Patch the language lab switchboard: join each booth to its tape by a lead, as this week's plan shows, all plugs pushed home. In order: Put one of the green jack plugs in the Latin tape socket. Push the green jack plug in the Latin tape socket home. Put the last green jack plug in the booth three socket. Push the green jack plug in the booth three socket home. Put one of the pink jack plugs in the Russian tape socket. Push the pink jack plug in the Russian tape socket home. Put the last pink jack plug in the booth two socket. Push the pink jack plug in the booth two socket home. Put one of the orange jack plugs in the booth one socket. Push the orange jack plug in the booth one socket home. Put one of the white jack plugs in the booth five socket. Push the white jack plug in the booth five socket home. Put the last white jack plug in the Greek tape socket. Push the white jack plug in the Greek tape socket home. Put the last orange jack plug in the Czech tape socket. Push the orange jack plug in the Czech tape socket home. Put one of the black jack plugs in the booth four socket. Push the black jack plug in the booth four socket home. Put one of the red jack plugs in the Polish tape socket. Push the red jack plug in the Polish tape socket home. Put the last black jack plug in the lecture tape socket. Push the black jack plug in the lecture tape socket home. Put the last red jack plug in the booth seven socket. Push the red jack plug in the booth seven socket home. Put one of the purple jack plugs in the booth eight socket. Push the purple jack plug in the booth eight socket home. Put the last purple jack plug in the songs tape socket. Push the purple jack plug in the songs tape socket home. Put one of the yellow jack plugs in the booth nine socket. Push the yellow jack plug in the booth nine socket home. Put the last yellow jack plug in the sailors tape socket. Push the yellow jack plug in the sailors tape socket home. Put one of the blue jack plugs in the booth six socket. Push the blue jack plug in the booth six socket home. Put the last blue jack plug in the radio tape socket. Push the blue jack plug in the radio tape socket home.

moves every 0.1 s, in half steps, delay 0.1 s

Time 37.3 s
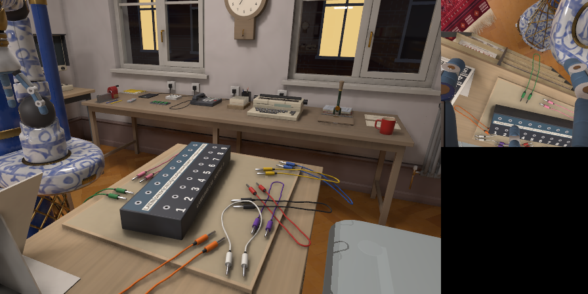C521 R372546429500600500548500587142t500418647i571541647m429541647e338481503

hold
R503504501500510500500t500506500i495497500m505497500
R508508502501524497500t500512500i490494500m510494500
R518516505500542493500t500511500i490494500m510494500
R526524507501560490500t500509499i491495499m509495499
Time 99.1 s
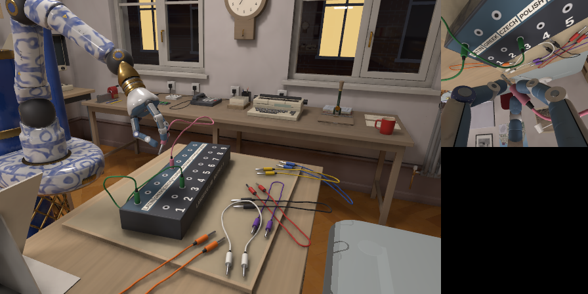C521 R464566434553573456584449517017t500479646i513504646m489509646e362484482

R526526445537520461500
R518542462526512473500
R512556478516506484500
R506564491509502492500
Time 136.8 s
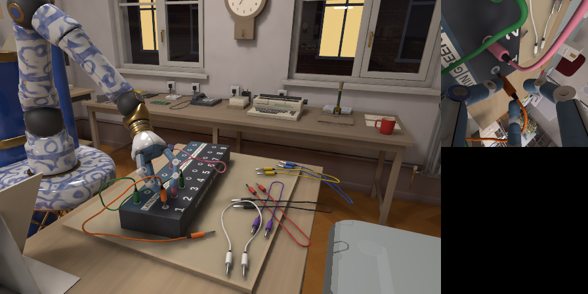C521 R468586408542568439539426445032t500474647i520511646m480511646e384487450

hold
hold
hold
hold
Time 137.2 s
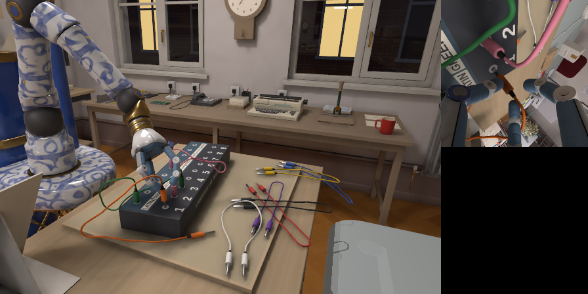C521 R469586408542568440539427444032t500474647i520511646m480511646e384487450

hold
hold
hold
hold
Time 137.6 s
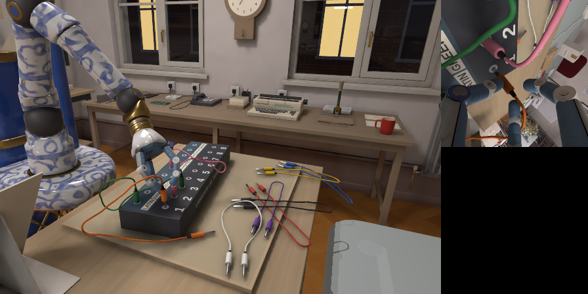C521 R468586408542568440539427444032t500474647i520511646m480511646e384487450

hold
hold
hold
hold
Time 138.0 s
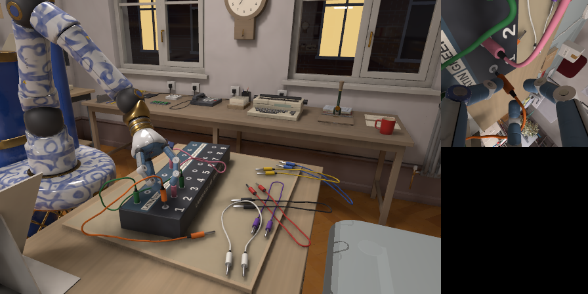C521 R468586408542568440539427444032t500474647i520511646m480511646e384487450

hold
hold
hold
hold
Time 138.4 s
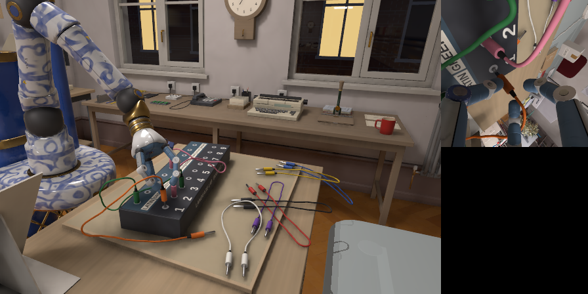C521 R468586408542568440539427444032t500474647i520511646m480511646e384487450

Ri490494500m510494500
hold
Ri489494499m511494499
Ri490494497m510495497
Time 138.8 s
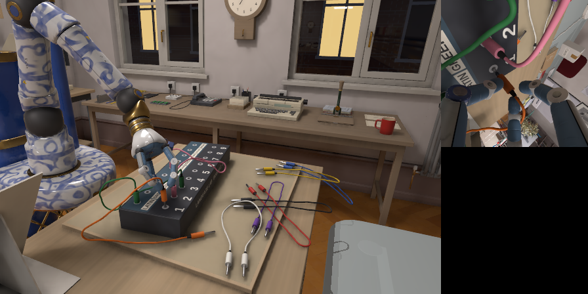C521 R468586408542568440539427444021t500474647i512507647m488507647e384487450

hold
Ri493496497m508496497
Ri490495496m511495496
Ri486495494m515494494
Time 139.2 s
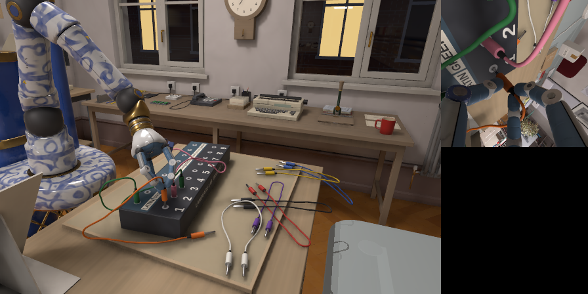C521 R468586408542568440539427444013t500474647i508503646m492503646e384487450

Ri483495492m517494492
Ri480496489m519495489
Ri479497487m520496488
hold
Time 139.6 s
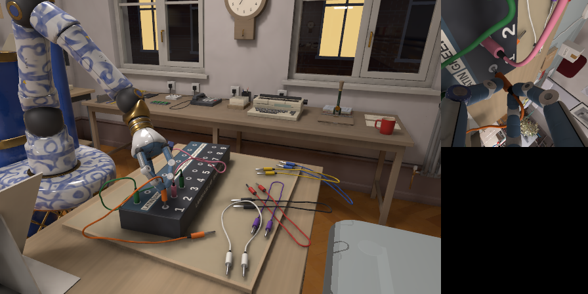C521 R468586408542568440539427444011t500474647i507501646m493502646e384487450

hold
R497506502i500501500m500498498
R497510502t500501499
R497514499
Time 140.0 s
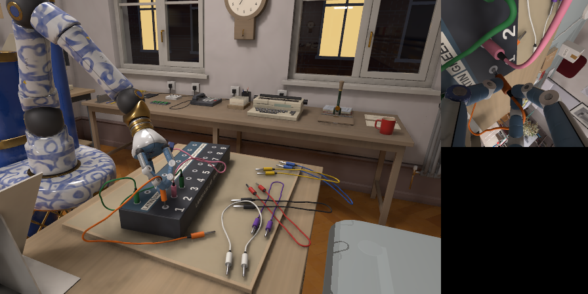C521 R469587408542568440539427444011t500473647i505502645m495506646e384487450

R497516499i498500499m501494498
R499516498t500499500i497498498m502490496
R499518498t500499501i496495498m504484494
R499522498i496492497m506479491
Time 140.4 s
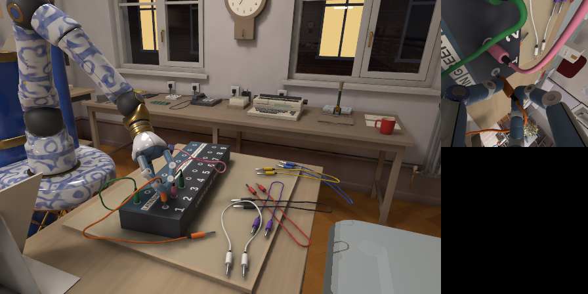C521 R469588408542567440539426445013t500474646i504506644m494508646e385488448

R499526498i496488497m509478489
R499528498i494485495
R498528501
R496520505t500501500i493500496m503493498
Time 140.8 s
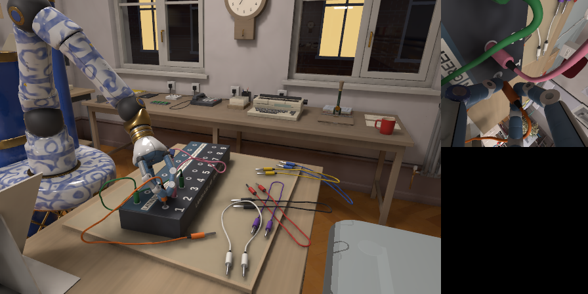C521 R469591407542568440539426445012t500474646i508502646m494506645e387489446

R497524502t500501500i490500493m505490496
Ri488501493m508487493
Ri487496491m512484490
Rt500499500i486491489m514483487
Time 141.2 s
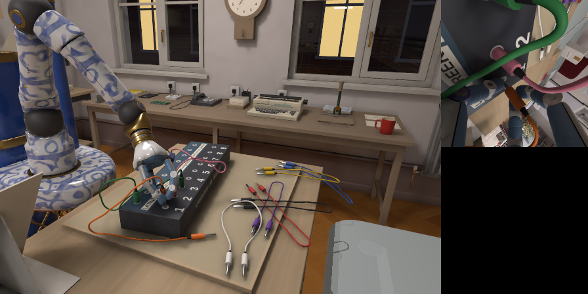C521 R469594407542568440539427444013t500474646i506507645m492505647e388490443

Ri485487488m514482487
hold
hold
R494504509i498497500m504499498
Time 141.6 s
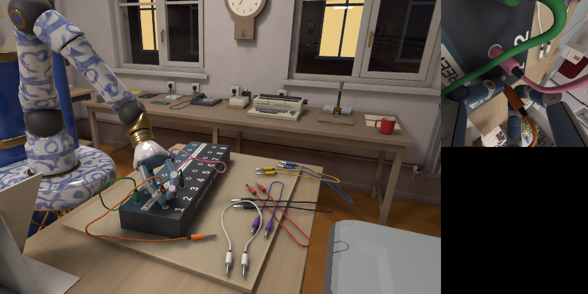C521 R469594406542568440539426445011t500473646i506504644m493503646e389490443

Ri496496499m507499496
Ri494493498m509497494
Ri491489495m512492491
Rt500500501i489486493m514488489
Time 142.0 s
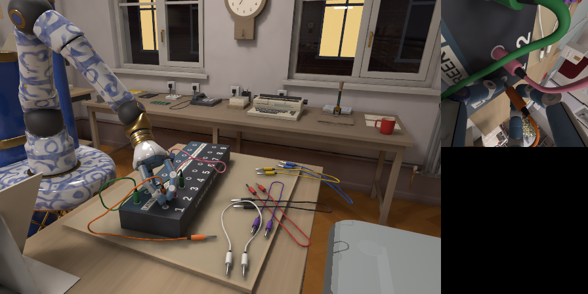C521 R469594407542568440539427444013t500474646i507506647m494507646e389490443

Ri487484489m515485487
hold
Rt500499500i496498496m503496498
Ri496499495m505494497
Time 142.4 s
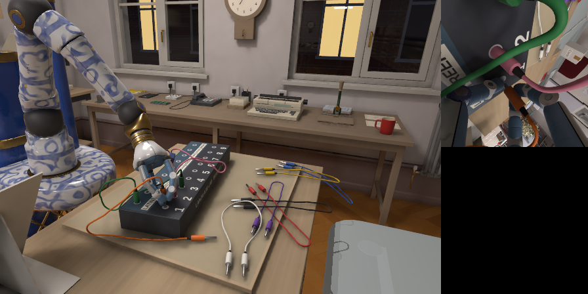C521 R469594407542568440539426444011t500474647i506503646m494505645e389490443

Rt500498499m507492495
Ri493495493m510488492
Ri489491491m512485490
Ri486488490m513483488
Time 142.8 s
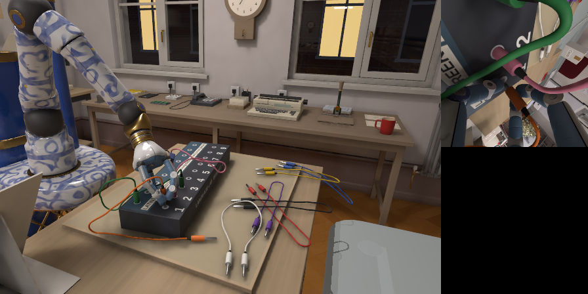C521 R469594407542568440539427444013t500474645i507506645m494506646e389491443

hold
hold
hold
R493472512t500500502i496498499m503498498
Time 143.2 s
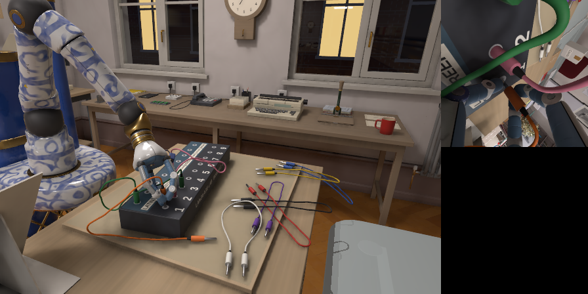C521 R469594406542568440539426444011t500473645i507504645m494503645e389490443

R493448514t500501502i494497498m505497497
R493454514i490496496m508498495
R496478508t500505499i486494493m512497492
Rt500502499i485492490m514495491
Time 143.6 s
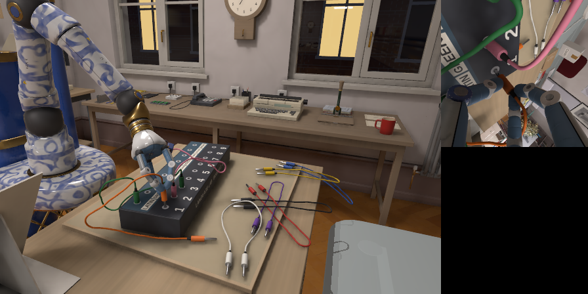C521 R468587408542568440539427444010t500474647i505504646m493504646e384487450

Rt500500499i487492490m515494490
hold
hold
hold
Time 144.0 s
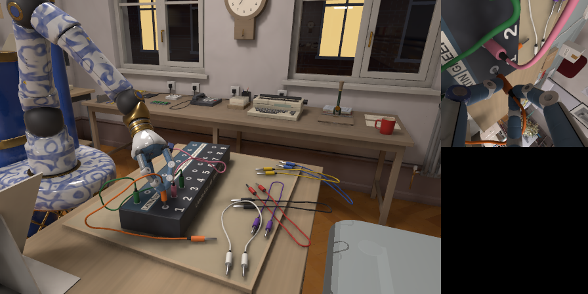C521 R468587408542568440539427444009t500473647i504503645m494503645e384487450

hold
hold
hold
hold
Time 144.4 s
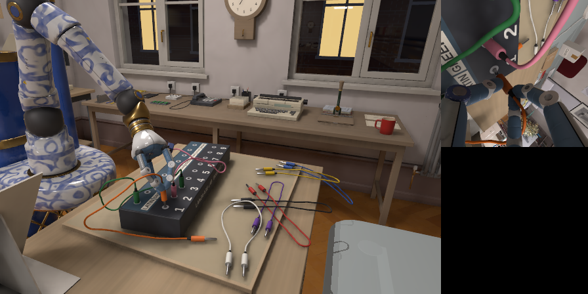C521 R468587408542568440539427444009t500473647i504502645m494503645e384487450

hold
hold
hold
R496492505
R496490505
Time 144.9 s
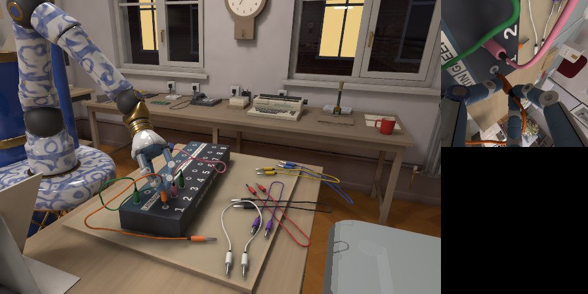C521 R468587408542568440539427444009t500473647i504502645m494503645e384487450

R497490507
hold
hold
hold
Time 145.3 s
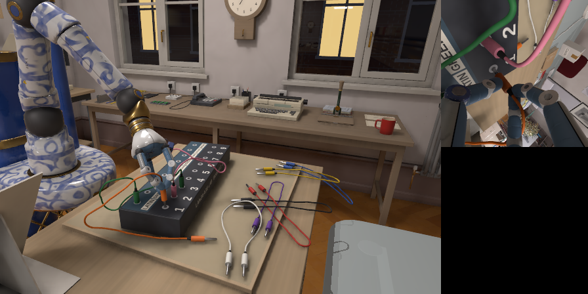C521 R468586408542568440539427444009t500472647i505501645m495503645e384487450

Rt500512499i509505500m491505500
Rt500518498
Rt500519497m491504499
Rt500518495i510505500m490503499
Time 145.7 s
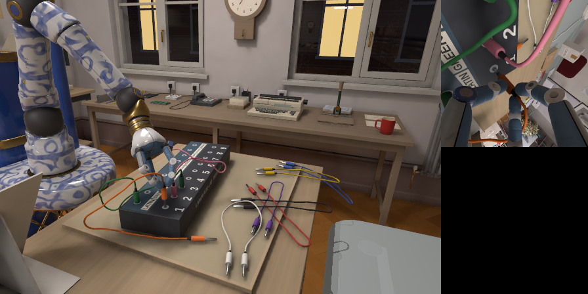C521 R468586409542568440539427444012t500484646i511505645m489507644e384486451

R501500497t500499499i510506501m489506501
Rt500490502i506505501m493504502
Rt500486503m498502502
Ri500501501m501500502
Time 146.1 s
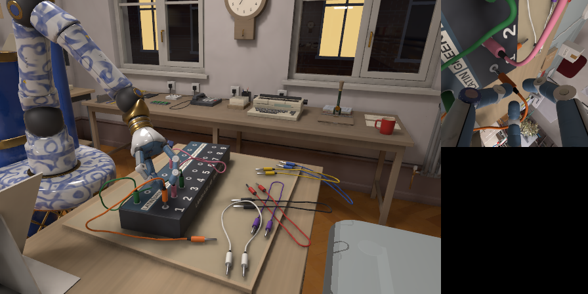C521 R468586408542568440539427444026t500484646i520511646m479511645e383486451

hold
hold
Rt500499500
hold
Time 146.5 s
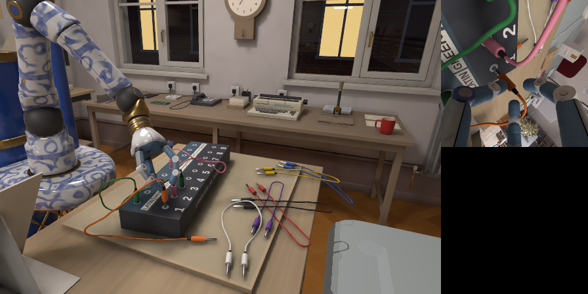C521 R468586408542568440539427444028t500480646i520511646m480511647e383486451

hold
R498500504
R496502505
R498500504
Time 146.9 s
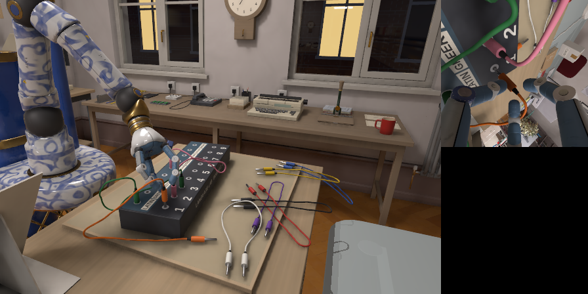C521 R468586409542568440539427444028t500479646i520511646m480511647e383486451

hold
hold
R500500500
hold
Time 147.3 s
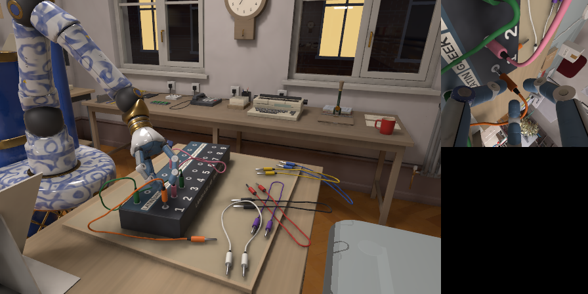C521 R468586409542568440539427444028t500479646i520511646m480511647e383486452

R503504493
R505506489
R504504492
hold
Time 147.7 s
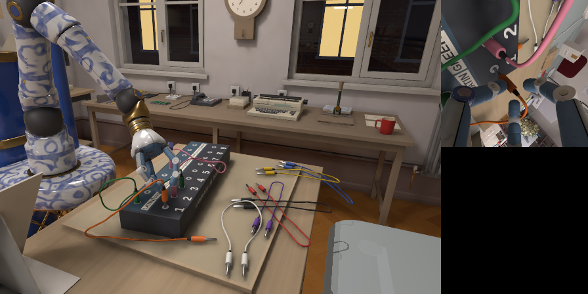C521 R468587408542568440539427444028t500479646i520511646m480511647e384487450

hold
hold
hold
hold
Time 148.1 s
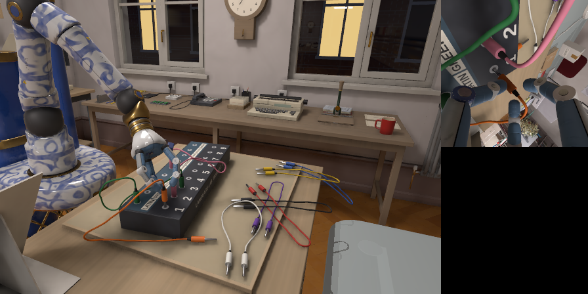C521 R468587408542568440539427444028t500479646i520511646m480511647e384487450

Ri491495500m509495500
Ri489495499m511494499
Ri489494499m512494498
Ri489494497m510494497
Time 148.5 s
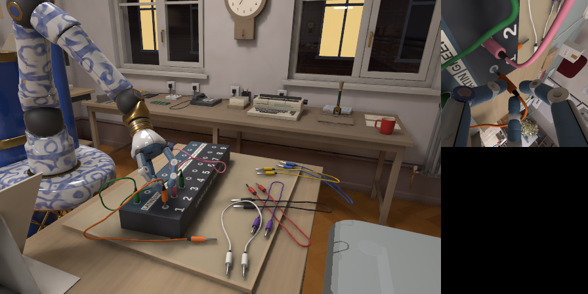C521 R468587408542568440539427444015t500479646i511506646m489506646e384487450

Rm507496498
Ri489494496m511494496
Ri485493494m515494494
Ri484494492m517494492
